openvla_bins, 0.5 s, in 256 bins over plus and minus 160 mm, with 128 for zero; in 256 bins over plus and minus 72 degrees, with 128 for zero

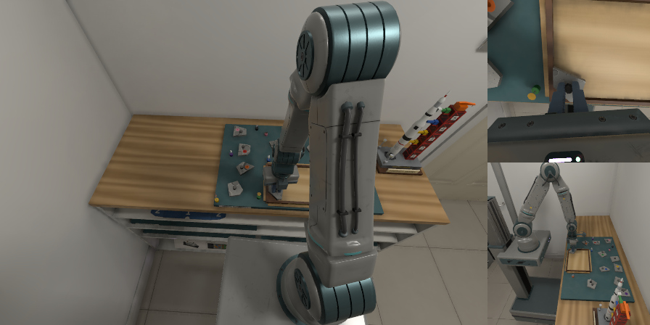R 120 97 786, -1 58 82, 100 -6 5, 11. Base. Camera 756, 0 -57 -82

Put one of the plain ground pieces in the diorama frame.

127 133 133 128 128 128 1 128 128 128
